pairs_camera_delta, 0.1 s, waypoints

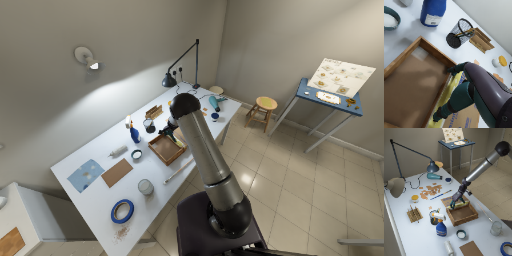R -162 72 959, 14 74 66, -70 -39 59, 96, tips 15 -13 123, 24 105 124, 7 105 125, -10 40 66, -22 39 59. Base. Camera 849, 0 -65 -76

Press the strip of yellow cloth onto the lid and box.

position x=+1 y=+3 z=+2 rotation rx=-0.7 ry=+0.1 rz=-0.1 thumb thumb_x=+0 thumb_y=+0 thumb_z=+0 index index_x=+0 index_y=+0 index_z=+0 middle middle_x=-1 middle_y=+2 middle_z=+1 ring ring_x=+0 ring_y=+0 ring_z=+0 little little_x=+0 little_y=+0 little_z=+0 | base forward=+0 left=+0 turn_left=+0.0
